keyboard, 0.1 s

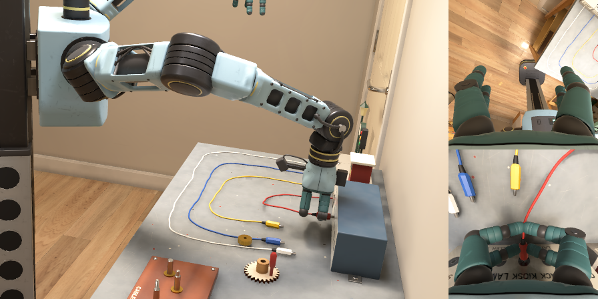R 232 556 1084, -3 100 1, 19 0 98, 0, tips 19 -5 109, 19 6 109, -19 11 107, -19 -11 107. L 87 205 1673, 0 100 0, 28 0 -96, 112, tips 19 66 131, 19 -66 131, -19 -66 131, -19 66 131. Base. Camera 582, 3 36 93, 100 -9 0

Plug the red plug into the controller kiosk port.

R> d2
